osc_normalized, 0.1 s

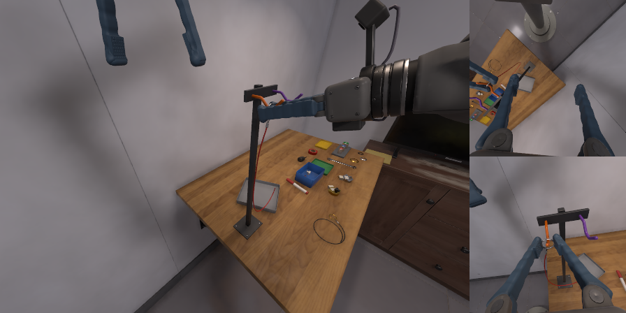R 437 -48 510, 61 71 -34, 75 -66 0, 24. L 389 148 605, 0 0 -100, 11 99 0, 124. Camera 109 6 607, 84 5 -54, 6 -100 0

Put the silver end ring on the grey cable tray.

[-0.023, -0.026, 0.036, 0.000, 0.000, 0.000, 1.00, 0.000, 0.000, 0.000, 0.000, 0.000, 0.000, -1.00]
